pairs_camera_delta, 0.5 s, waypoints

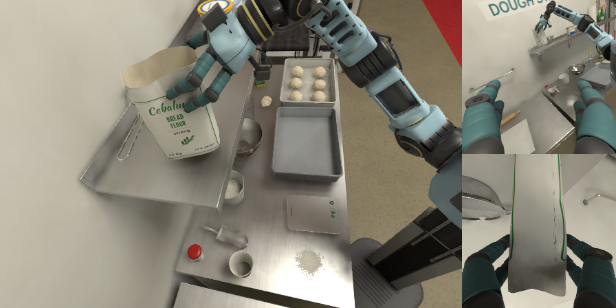R -82 -120 399, -78 46 41, 14 78 -62, 70, tips 19 -44 131, 19 42 131, -19 42 132, -19 -44 132. L 567 373 94, -78 -32 53, 62 -42 66, 112, tips 19 66 131, 19 -66 131, -19 -66 131, -19 66 131. Camera 1050, -14 -60 -79

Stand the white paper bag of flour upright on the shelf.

R: position x=-5 y=+17 z=+31 rotation rx=+0.1 ry=-0.4 rz=+0.8 grip=-14 thumb thumb_x=+0 thumb_y=+21 thumb_z=-2 index index_x=+0 index_y=-33 index_z=-6 middle middle_x=+0 middle_y=-33 middle_z=-6 ring ring_x=+0 ring_y=+33 ring_z=-5 | L: position x=+3 y=-1 z=+0 rotation rx=+0.0 ry=-0.1 rz=+0.1
